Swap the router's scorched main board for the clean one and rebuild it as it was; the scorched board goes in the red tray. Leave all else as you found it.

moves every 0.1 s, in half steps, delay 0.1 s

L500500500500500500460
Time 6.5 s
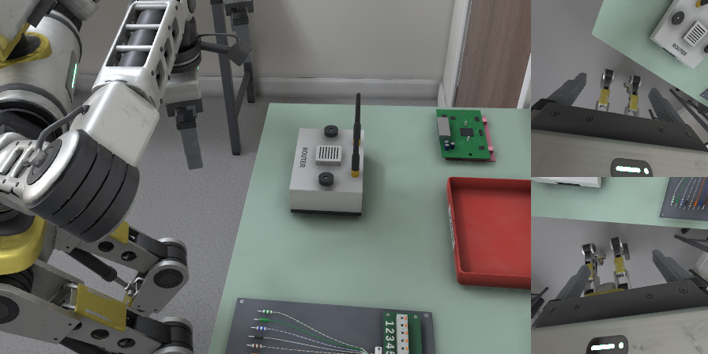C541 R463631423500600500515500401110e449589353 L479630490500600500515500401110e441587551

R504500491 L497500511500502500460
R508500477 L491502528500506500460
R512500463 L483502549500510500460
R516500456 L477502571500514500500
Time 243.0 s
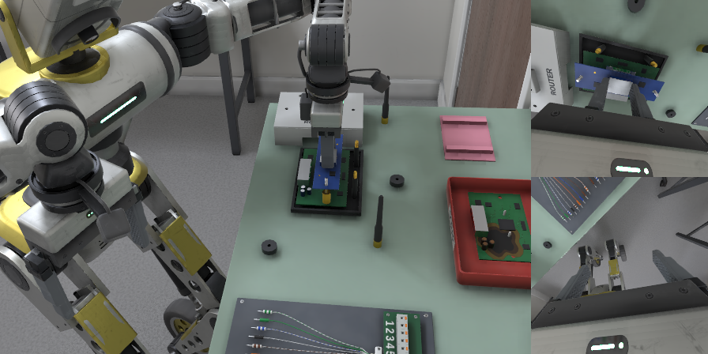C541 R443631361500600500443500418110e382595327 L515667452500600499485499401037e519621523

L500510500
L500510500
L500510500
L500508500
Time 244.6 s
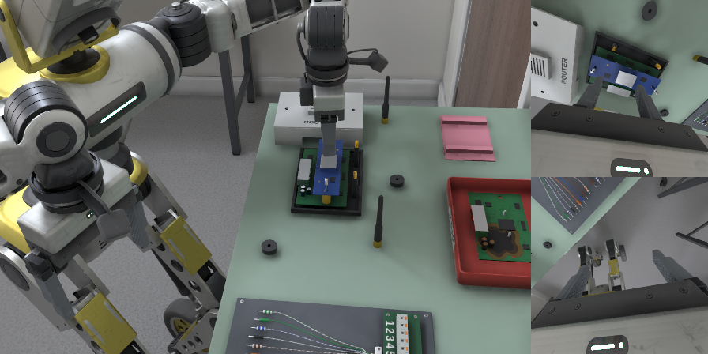C541 R443631361500600500443500418110e382595327 L515660457501600499504499400058e518620526

L497506590501406502500
L498510592501402502500
L497510590500402500500
L497512588500406500500
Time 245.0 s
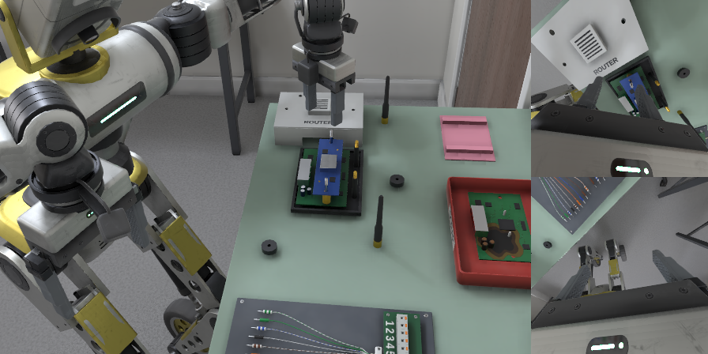C541 R443631361500600500443500418110e382595327 L514660476500600500569499428058e503620544

L498512573501420502500
L500512550501440502500e448506530
L500512529502458499500e470506517
L500510515502474499500e484502509
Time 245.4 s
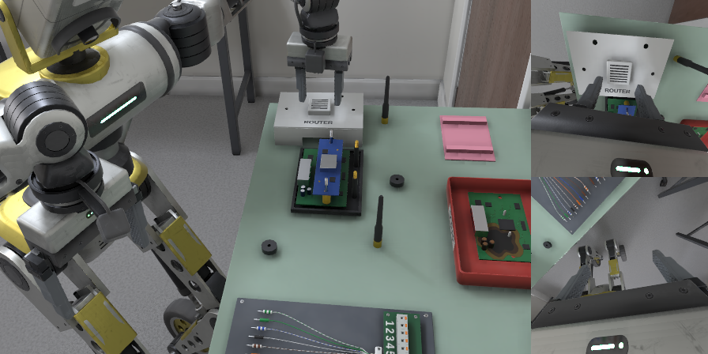C541 R443631361500600500443500418110e382595327 L514663491500600500598500478058e484622556

L499508504500486500500e493500504
L500508500500494500500
L500504500500496500500
hold
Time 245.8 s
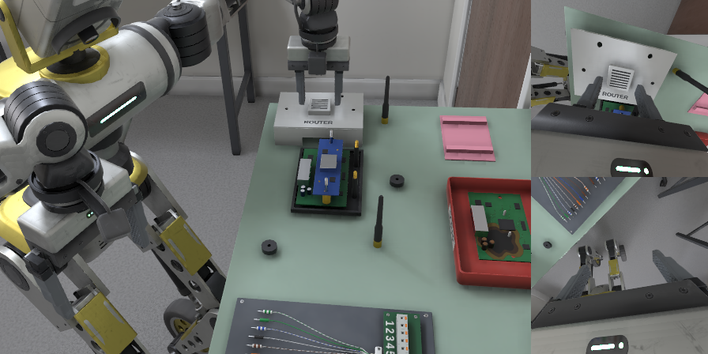C541 R443631361500600500443500418110e382595327 L514665492500600500599500485058e483622556

hold
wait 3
L500510506
L500520513500498500500
L501520510
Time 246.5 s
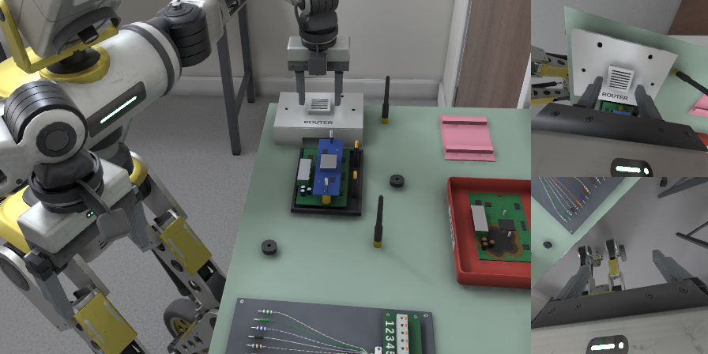C541 R443631361500600500443500418110e382595327 L514666492500600500599500486058e481621557

L501516504
L500510500
hold
hold
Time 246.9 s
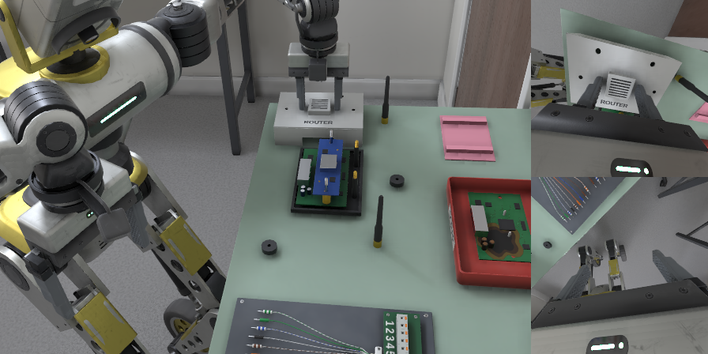C541 R443631361500600500443500418110e382595327 L514669493500600500599500486058e481621557

L500500500500500500480
hold
hold
hold
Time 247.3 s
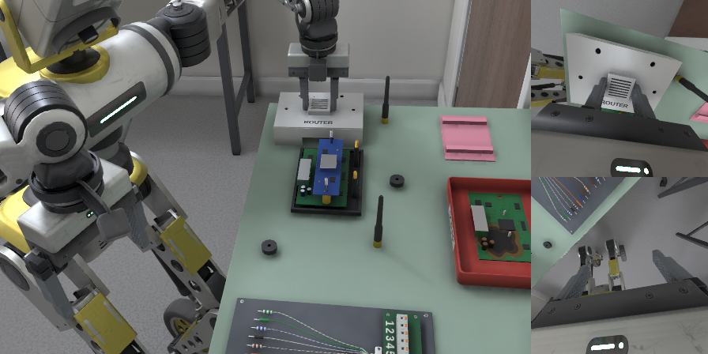C541 R443631361500600500443500418110e382595327 L514669493500600500599500486044e481621557

L500496500
L500480500
L500456500500500500490
L500428500
L501410496500504500500
